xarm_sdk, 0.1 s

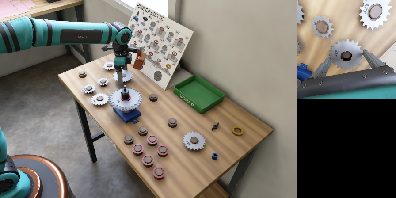R 727 -96 38, 0 0 -100, 82 57 0, 99. Base. Camera 97 -847 789, 54 49 -69, 68 -73 0
arm.set_servo_cartesian([726.7, -95.8, 38.1, -179.9, -0.1, 124.9])
arm.set_gripper_position(766)
base.move(0.0, 0.0, 0.0)

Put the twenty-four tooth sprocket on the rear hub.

arm.set_servo_cartesian([713.0, -113.7, 74.0, -179.9, -0.1, 123.6])
arm.set_gripper_position(690)
base.move(0.1, 0.0, 0.0)
